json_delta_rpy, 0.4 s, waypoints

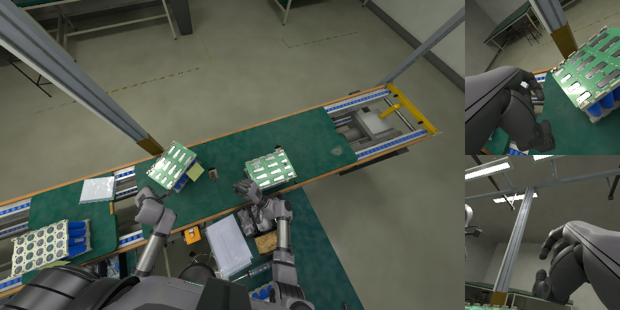R 335 35 1106, 18 95 -24, 37 16 92, 7, tips 16 31 108, 22 62 109, 5 43 74, -11 40 66, -27 38 59. L 225 389 1055, 1 0 -100, -42 -91 0, 20, tips 15 -22 108, 23 -71 109, 5 -44 74, -11 -40 66, -27 -38 60. Base. Camera 215 11 1829, 36 7 -93, 20 -98 0

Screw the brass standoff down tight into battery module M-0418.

{"right": {"position": {"x": 0.0, "y": 0.1, "z": 0.1}, "grip": 0.08, "thumb": {"thumb_x": 0.4, "thumb_y": 0.6, "thumb_z": 0.5}, "index": {"index_x": 0.0, "index_y": 0.5, "index_z": -0.5}, "middle": {"middle_x": 0.0, "middle_y": 0.3, "middle_z": -0.5}, "ring": {"ring_x": -0.2, "ring_y": 0.0, "ring_z": 0.1}, "little": {"little_x": -0.3, "little_y": -0.1, "little_z": 0.1}}, "left": {"position": {"x": -2.2, "y": -0.1, "z": 2.1}, "rotation": {"roll": -0.1, "pitch": 0.2, "yaw": 0.7}, "grip": 0.45, "thumb": {"thumb_x": -0.1, "thumb_y": 17.0, "thumb_z": 14.0}, "index": {"index_x": 1.6, "index_y": -16.0, "index_z": 13.8}, "middle": {"middle_x": 0.0, "middle_y": 0.0, "middle_z": 0.1}, "ring": {"ring_x": 0.0, "ring_y": 0.0, "ring_z": 0.1}, "little": {"little_x": -0.3, "little_y": -0.1, "little_z": -0.5}}, "base": {"forward": 0.1, "left": 0.1, "turn_left": 0.0}}
